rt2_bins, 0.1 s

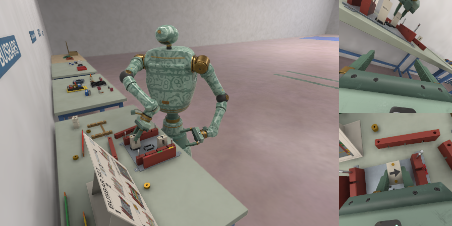R 570 -28 930, 47 -38 -80, -62 -78 0, 31. L 327 206 825, 58 -81 -7, -76 -57 33, 110. Base. Camera 1362 511 1532, -84 -33 -43, -36 93 -2

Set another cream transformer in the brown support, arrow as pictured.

0 128 128 126 128 128 128 207 128 128 128 128 128 128 0 128 128 128
